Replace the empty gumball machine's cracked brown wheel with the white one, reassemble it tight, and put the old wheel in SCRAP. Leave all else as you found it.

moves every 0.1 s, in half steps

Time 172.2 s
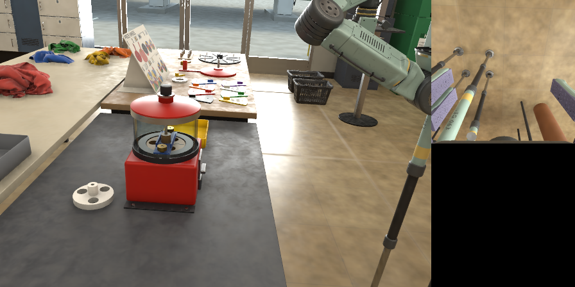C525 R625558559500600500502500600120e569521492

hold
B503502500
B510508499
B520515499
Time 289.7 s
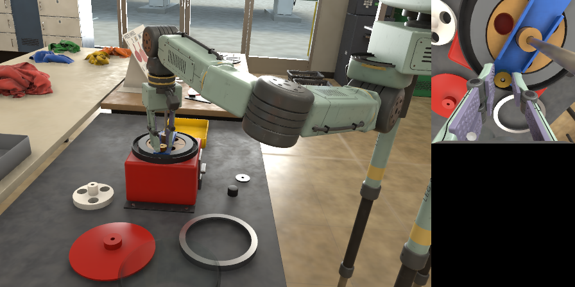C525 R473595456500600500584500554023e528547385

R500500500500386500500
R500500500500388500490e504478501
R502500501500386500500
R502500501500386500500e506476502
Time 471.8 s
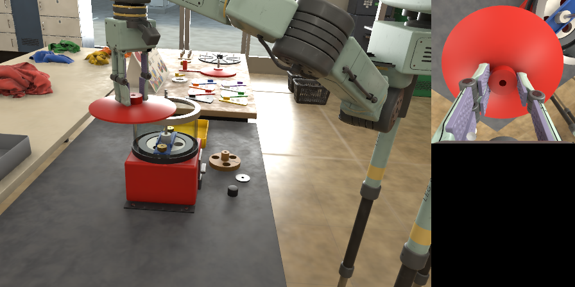C525 R462555433499600500576500565036e537518389

R529462597501522498500e474492533
R530478606501520498500e464508533
R530492610500518500500e465508536
R532498611500514500500e469498542
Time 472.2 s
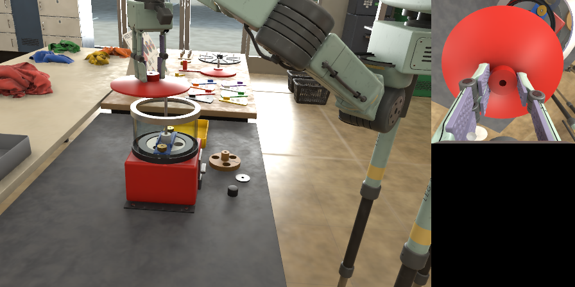C525 R468550454500600500585500553036e531517397

R529502597500510500500e477494538
R521508573e482496530
R513516544e488504515
R507520520e495506502
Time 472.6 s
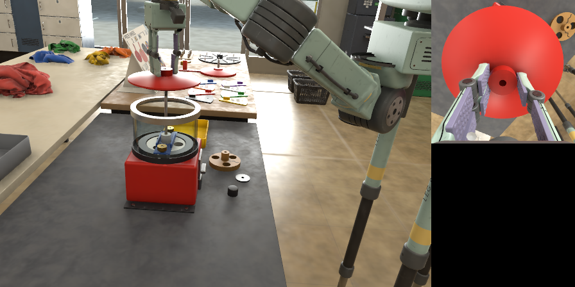C525 R473552470500600499587501549036e527516403

R502514505e499506497
Re501502498
hold
hold
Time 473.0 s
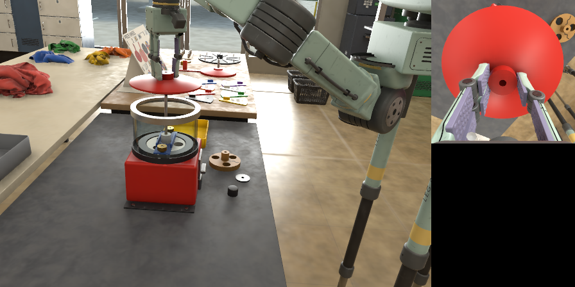C525 R473554471500600500587500549036e527517403

R500502500
R500504500
R500512500
R500518500
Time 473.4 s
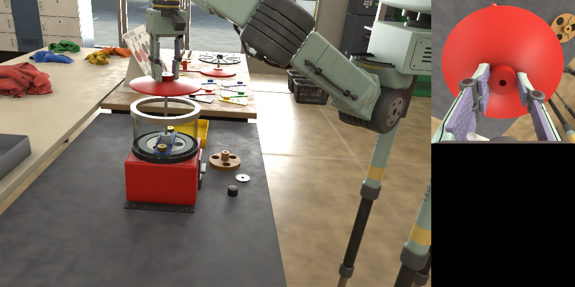C525 R473556471500600500587500549036e527518403

R500530500
R500536500
R501540498e498514489
R500538500e500512489
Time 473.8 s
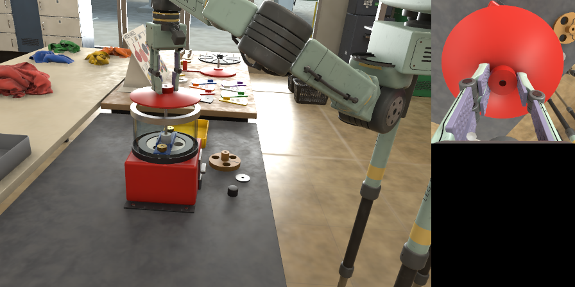C525 R473563471500600500587500549036e526521401

R500532500e498512493
R500524500e498510495
R500516500e500506496
R500510500e499504497
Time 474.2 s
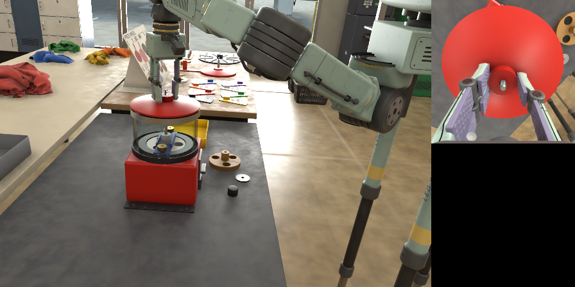C525 R473569471500600500587500549036e526523399

R500506500e501504498
Re501502498
hold
hold
R500500500500502500520
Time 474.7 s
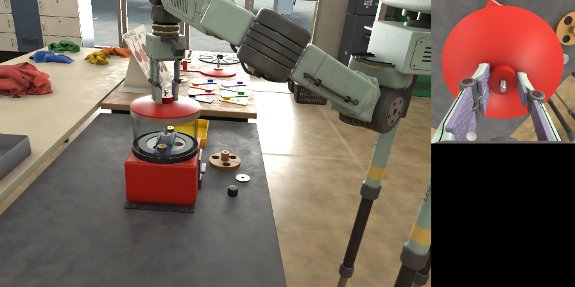C525 R473569471500600500587500549036e525524399

hold
hold
R500496500
R500484500
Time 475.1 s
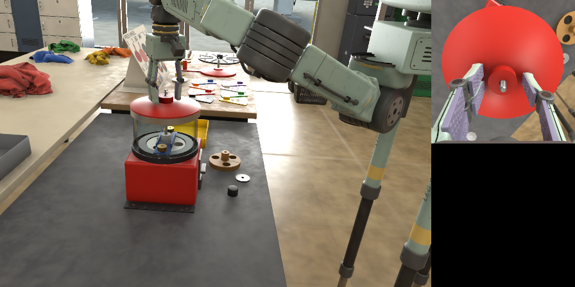C525 R473569471500600500587500548056e525524399

R502470501500500500503
R502458501
R506452502e509474510
R519460505
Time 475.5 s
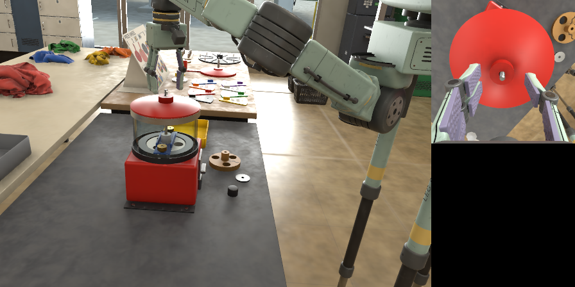C525 R474561471500600500587500548059e526520401

R540474513
R567490521500498500500e503510486
R588498528e505514482
R600510530500496500500e511504483
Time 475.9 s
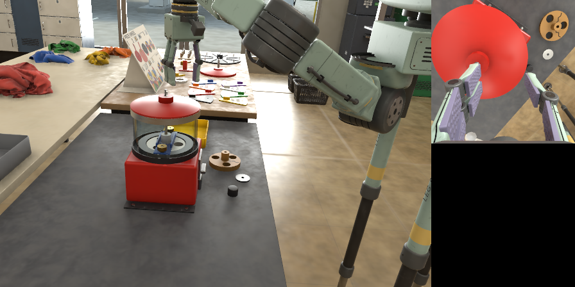C525 R486557475500600500587500549059e528520399

R603524533e515496484
R597548531501496498500e505506487
R584568528501496498500e483540489
R574588524501496498500e476554491
